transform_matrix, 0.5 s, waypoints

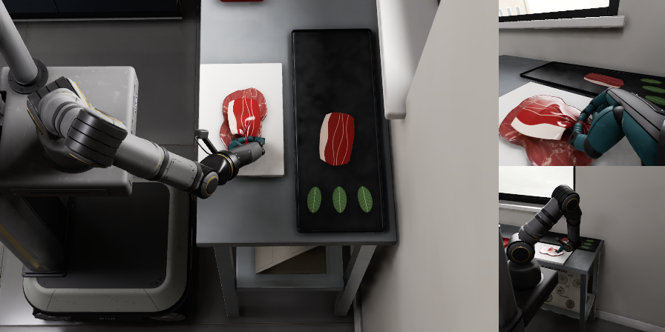R 429 29 20, -5 69 -72, 100 7 0, 0, tips 15 29 90, 16 42 91, 5 38 53. Base. Camera 465 -720 1707, -2 38 -93, 100 0 -2
matrix: -0.051 0.997 -0.049 0.429 0.719 0.071 0.692 0.029 0.693 0.000 -0.721 0.020; gripper: 0.000; thumb: 0.015 0.029 0.090; index: 0.016 0.042 0.091; middle: 0.005 0.038 0.053
base: 0.000 0.000 0.000

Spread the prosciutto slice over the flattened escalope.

matrix: -0.051 0.998 -0.049 0.429 0.720 0.070 0.690 0.028 0.692 0.000 -0.722 0.019; gripper: 0.019; thumb: 0.013 0.017 0.091; index: 0.013 0.062 0.091; middle: 0.005 0.037 0.060
